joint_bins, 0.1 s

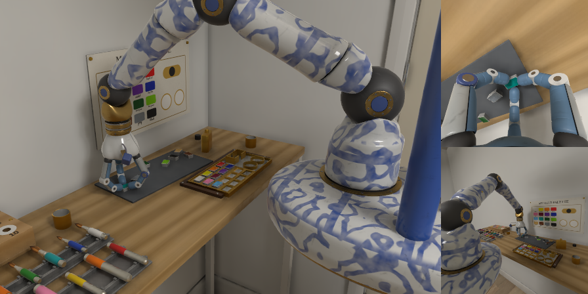R joints -25 54 -15 82 16 46 -20, 586 148 13, 0 -1 -100, 91 42 0, 18, tips 0 -18 133, 12 7 133, -16 9 133. Torso joints 531. Base. Camera -77 761 474, 49 -79 -37, -85 -53 1

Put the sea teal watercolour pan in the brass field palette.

128 128 128 128 128 128 128 4 128 128 128 128 128 128 128 128 128 128 128 128 128
